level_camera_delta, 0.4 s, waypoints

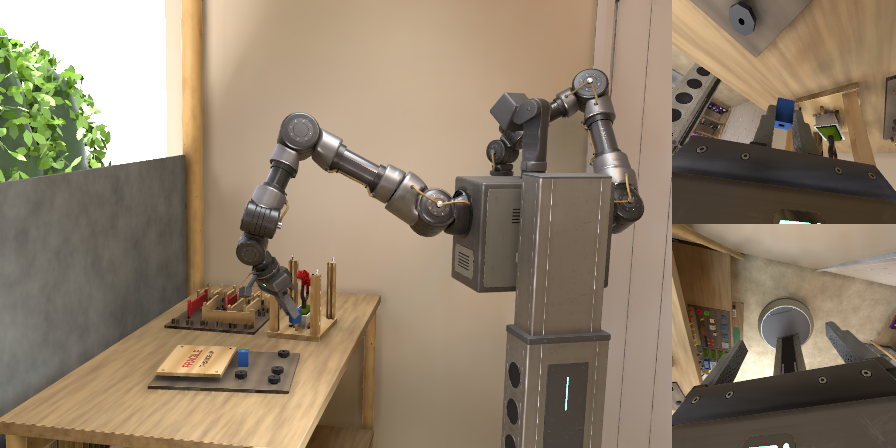R 494 330 2276, 0 100 0, 97 0 22, 110. L -104 518 1907, 44 85 28, -54 0 84, 23. Base. Camera 618, 0 15 99, 100 -2 0

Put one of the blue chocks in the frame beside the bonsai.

R500500500 L497501534501446500477 B500500500
